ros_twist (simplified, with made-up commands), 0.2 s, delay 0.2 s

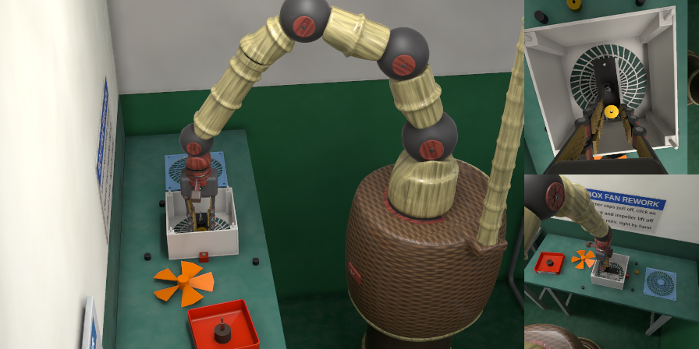R 521 -257 57, 0 0 -100, -93 36 0, 30. Base. Camera 962 1227 1344, -31 -75 -59, -92 38 0

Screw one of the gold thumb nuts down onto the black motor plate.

twist: {linear: {x: 0.003, y: 0.000, z: -0.003}, angular: {x: 0.00, y: 0.00, z: 2.06}}
gripper: {position: 0.030}
cmd_vel: {linear: {x: 0.000, y: 0.000}, angular: {z: 0.00}}
